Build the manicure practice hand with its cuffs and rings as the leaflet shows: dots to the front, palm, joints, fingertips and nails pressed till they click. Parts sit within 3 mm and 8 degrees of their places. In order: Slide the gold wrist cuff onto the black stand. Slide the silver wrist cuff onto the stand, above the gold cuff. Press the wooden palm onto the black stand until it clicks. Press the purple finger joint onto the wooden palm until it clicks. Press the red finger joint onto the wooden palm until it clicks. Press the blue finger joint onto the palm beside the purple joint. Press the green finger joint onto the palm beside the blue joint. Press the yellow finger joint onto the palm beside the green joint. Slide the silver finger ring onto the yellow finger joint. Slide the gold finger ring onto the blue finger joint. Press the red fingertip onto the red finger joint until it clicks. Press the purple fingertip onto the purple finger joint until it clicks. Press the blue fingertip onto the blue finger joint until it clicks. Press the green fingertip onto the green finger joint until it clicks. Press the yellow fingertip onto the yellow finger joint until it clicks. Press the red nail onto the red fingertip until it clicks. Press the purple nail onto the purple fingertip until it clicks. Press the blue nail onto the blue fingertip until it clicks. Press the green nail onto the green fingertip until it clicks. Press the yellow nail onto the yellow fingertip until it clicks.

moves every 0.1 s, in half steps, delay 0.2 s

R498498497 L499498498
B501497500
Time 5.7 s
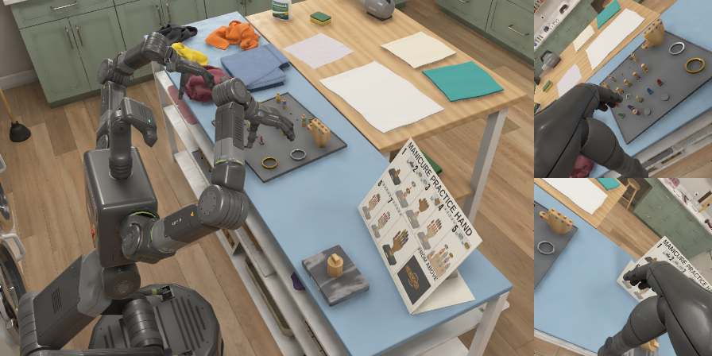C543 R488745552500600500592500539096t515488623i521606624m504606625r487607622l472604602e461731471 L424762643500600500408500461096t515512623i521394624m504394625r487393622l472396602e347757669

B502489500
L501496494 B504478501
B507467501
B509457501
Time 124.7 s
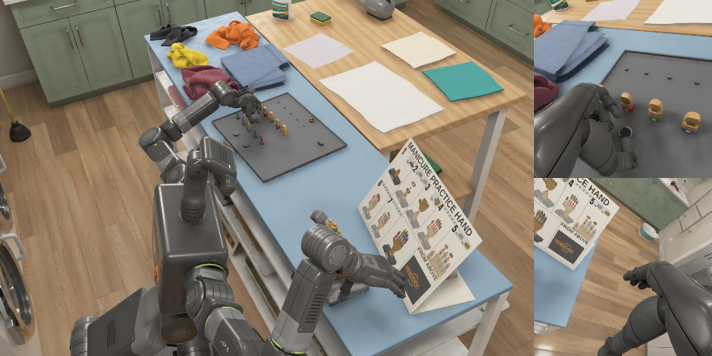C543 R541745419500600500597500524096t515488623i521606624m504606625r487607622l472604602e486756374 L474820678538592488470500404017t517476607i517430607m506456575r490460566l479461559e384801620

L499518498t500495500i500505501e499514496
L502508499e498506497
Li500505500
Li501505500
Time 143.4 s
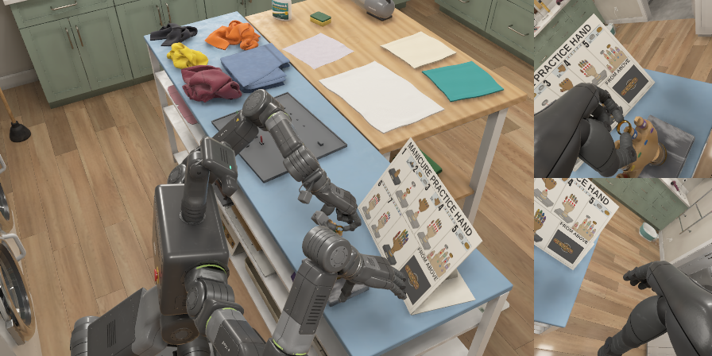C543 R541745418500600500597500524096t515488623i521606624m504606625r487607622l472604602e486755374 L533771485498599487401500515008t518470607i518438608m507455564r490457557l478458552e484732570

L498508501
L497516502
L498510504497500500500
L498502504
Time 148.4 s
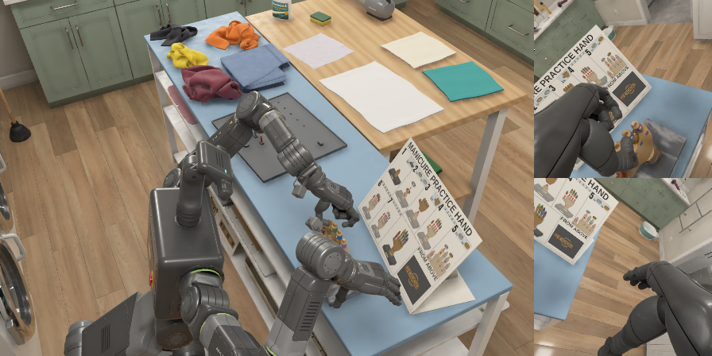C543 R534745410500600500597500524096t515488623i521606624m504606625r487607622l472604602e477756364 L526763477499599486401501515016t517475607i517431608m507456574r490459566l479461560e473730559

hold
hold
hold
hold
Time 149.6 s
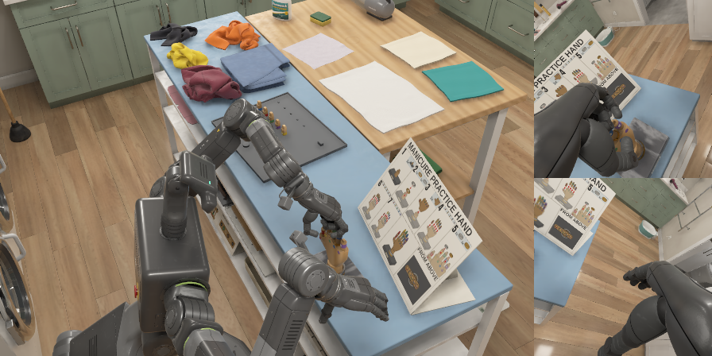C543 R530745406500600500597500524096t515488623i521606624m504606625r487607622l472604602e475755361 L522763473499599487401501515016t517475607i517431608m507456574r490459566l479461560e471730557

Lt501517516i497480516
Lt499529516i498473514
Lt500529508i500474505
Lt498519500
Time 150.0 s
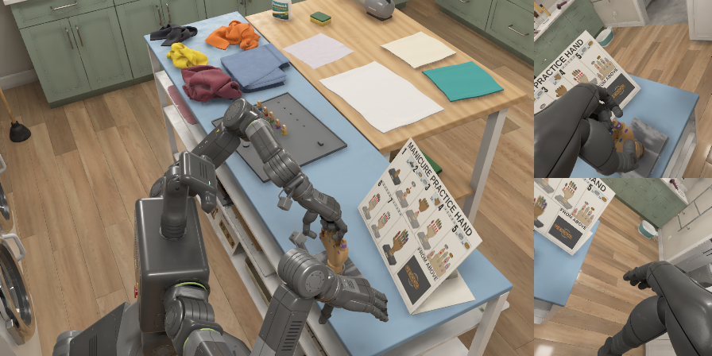C543 R530745405500600500597500524096t515488623i521606624m504606625r487607622l472604602e475756361 L522763472499599487401501515036t518487620i515415623m507456574r490459566l479461560e471730557

Lt498509498i501494498
hold
hold
hold
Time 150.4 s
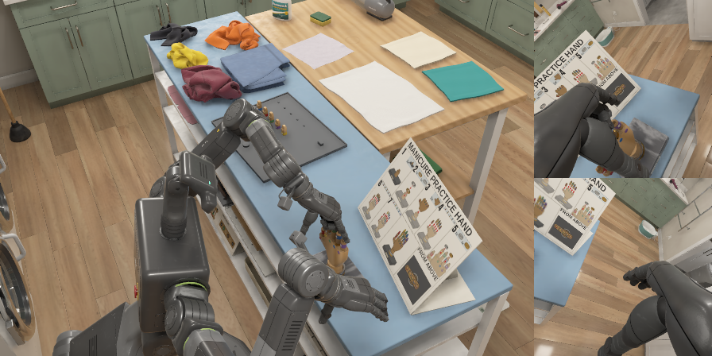C543 R530745405500600500597500524096t515488623i521606624m504606625r487607622l472604602e475756361 L522763472499599487401501515070t516512623i515397624m507456574r490459566l479461560e471730557

hold
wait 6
L495486519t500492501i500502500
L489474541t500487501i500507500
L483478573502494499500t500484501i500509500
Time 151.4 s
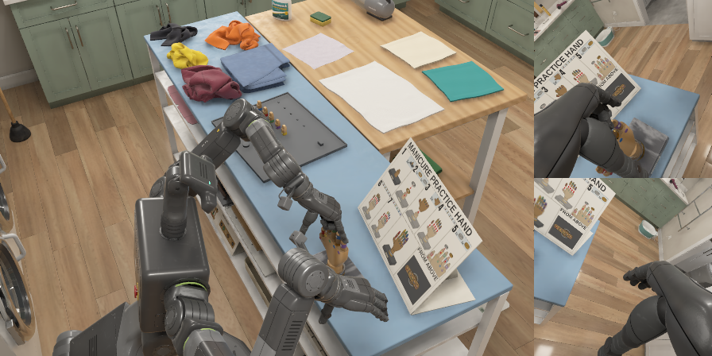C543 R530745405500600500597500524096t515488623i521606624m504606625r487607622l472604602e475756361 L522762474499599487401501515067t515510623i516400626m507456574r490459566l479461560e471730558

L479494597502490499500t500486500i500507499
L477508608503488500500t500487500i500509499e461510583
L477514614503488500500t500487500i500511500e455514585
L476518612503490500500t500488500i500512500e452520585
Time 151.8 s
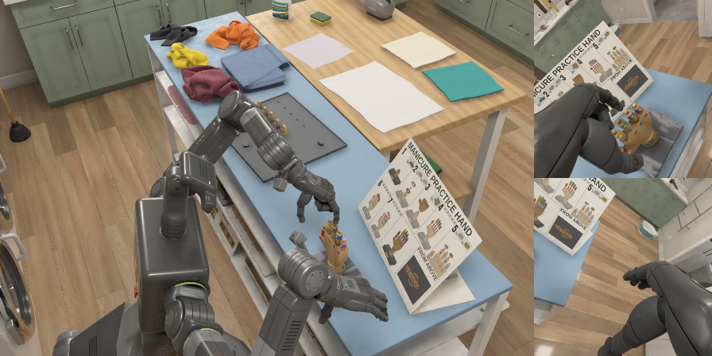C543 R530745406500600500597500524096t515488623i521606624m504606625r487607622l472604602e475756361 L518760492500599488400501509042t515491624i516412625m507456574r490459566l479461560e464731572

L476518610503490500500t500490500i500512500
L477518611503490500500t500492500i500512500
L477520611503490500500t500492500i500511500
L479520610503490500500t500499499i500504499r500500499
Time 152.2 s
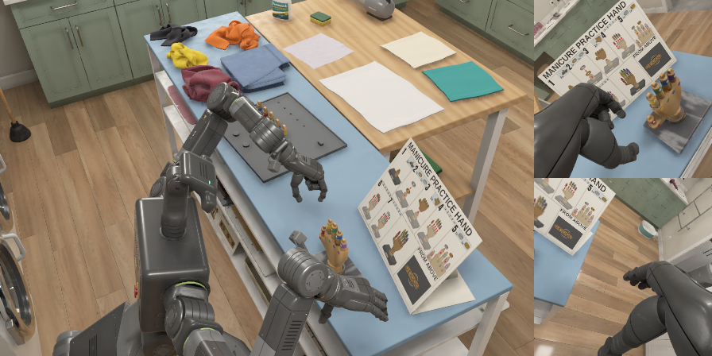C543 R530745405500600500597500524096t515488623i521606624m504606625r487607622l472604602e475756361 L514764512501599489400501502023t515479624i516426625m507456574r490459566l479461560e456735586

L477520611504490499500t500501500i499502500r500501500e438538563
L477518611503490500500t500501500e431538558
L476516610503490500500t500496499i500505499r500500499
L477520611503490500500t500499500i500502500r500499500
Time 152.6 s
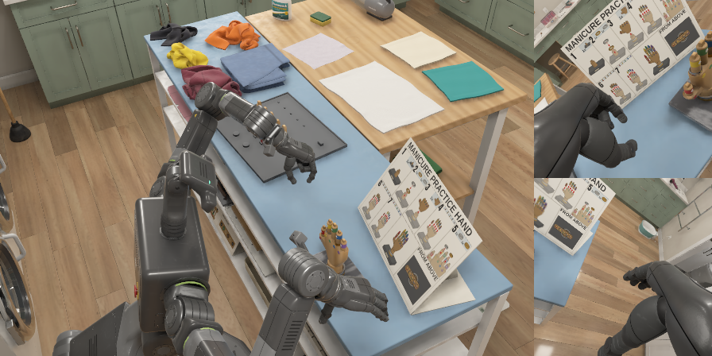C543 R530745406500600500597500524096t515488623i521606624m504606625r487607622l472604602e474756360 L509769538502600491400502494017t515476624i515433626m507456574r490460566l479461560e440746604

L477520611503490500500i500502500
L477520608503490500500t501496500i501505499m500500499r500500499l500500499
L479518610503490498500t500498500i500499500m500500501r499500500l500501500e432548530
L477518611503490498500t500497499i500502499m500501500e430544524
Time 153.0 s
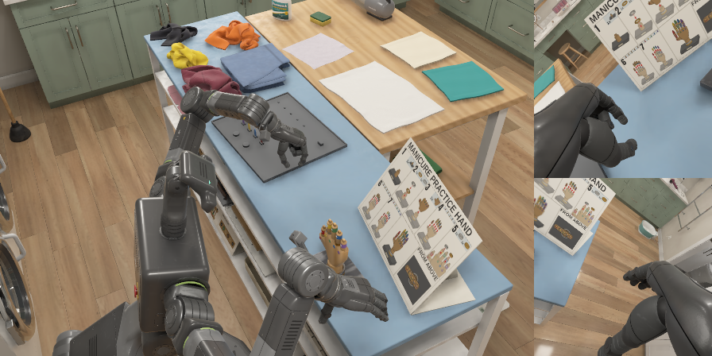C543 R530745406500600500597500524096t515488623i521606624m504606625r487607622l472604602e475756361 L505774562503600492401502487012t515474624i515437625m507456574r490459566l479461559e427757613

L476518610503490500500t499500501i499497501m500500501r500500501
L477520611503490500500
L479520607503490500500t500501501
L477520608504490499500i500499500
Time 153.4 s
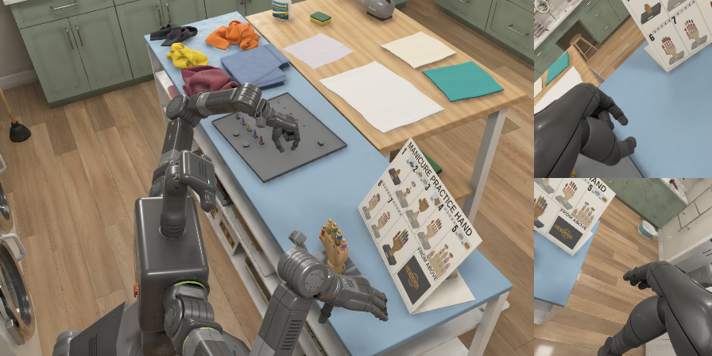C543 R530745406500600500597500524096t515488623i521606624m504606625r487607622l472604602e474756360 L500778585504600494402503479011t515472624i515435625m507456574r490460566l479461560e413767617

L477518608504490499500
L477518608502490499500
L479518610502490499500
L477518608504490499500
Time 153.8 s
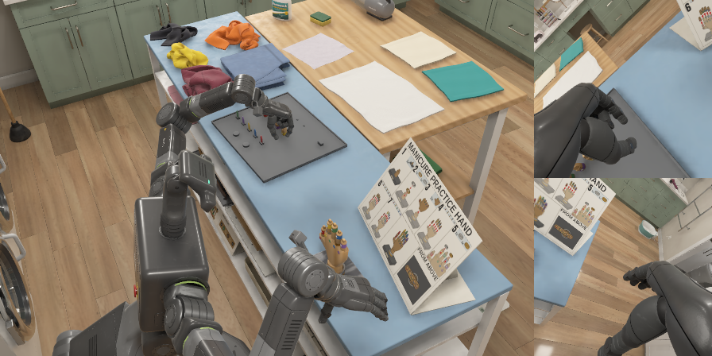C543 R530745406500600500597500524096t515488623i521606624m504606625r487607622l472604602e474756360 L496783609505600496404503472012t515472625i515435625m507456575r490460566l479461560e404775618

L479518607504490499500
L477520608504488499500
L479520607502490499500
L477520608502490499500
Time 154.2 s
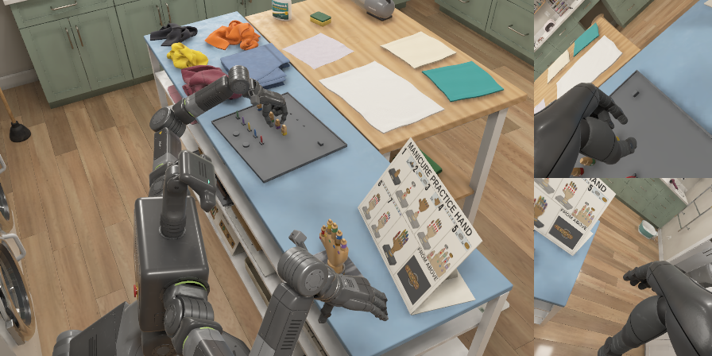C543 R530745406500600500597500524096t515488623i521606624m504606625r487607622l472604602e474756360 L492787632505600498406505465012t515472625i515435625m507456575r490460566l479461560e399778618

L479518610504490499500
L479518607504490499500
L479518607504490499500
L479520607504488499500
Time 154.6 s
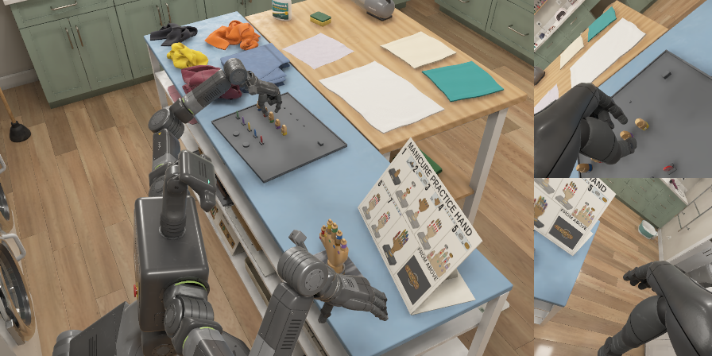C543 R530745406500600500597500524096t515488623i521606624m504606625r487607622l472604602e474756360 L487792656506600500409505459012t515472625i515435625m507456575r490460566l479461560e399779618

L479526604504488499500
Re501500502 L481536600504488499500e527486502
L482546592503490498500
L489546564503494498500
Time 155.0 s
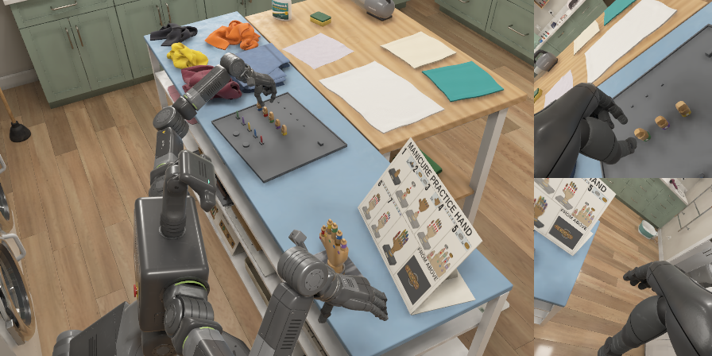C543 R530745406500600500597500524096t515488623i521606624m504606625r487607622l472604602e474756361 L483799678506600502413506452012t515472625i515434625m507456575r490460566l479462560e404777618

L494550535
L498528514
hold
hold
